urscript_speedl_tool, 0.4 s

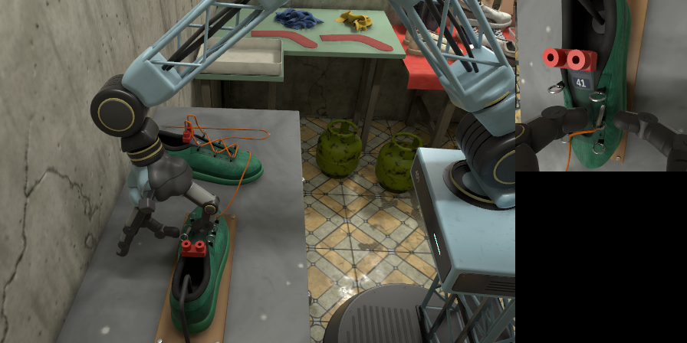R -131 613 527, 30 94 -15, -95 30 0, 27, tips 0 -26 157, 30 124 157, 0 24 160, -30 124 158. Camera 701, 1 65 76, 100 -1 0

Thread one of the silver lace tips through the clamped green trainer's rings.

speedl(in_tool([0.001, 0.000, 0.000, 0.00, 0.00, 0.00]), a=5)
rq_move(223)
set_thumb([0.000, 0.010, 0.000])
set_index([0.000, 0.000, 0.000])
set_middle([0.000, -0.013, 0.001])
set_ring([0.000, 0.000, 0.000])
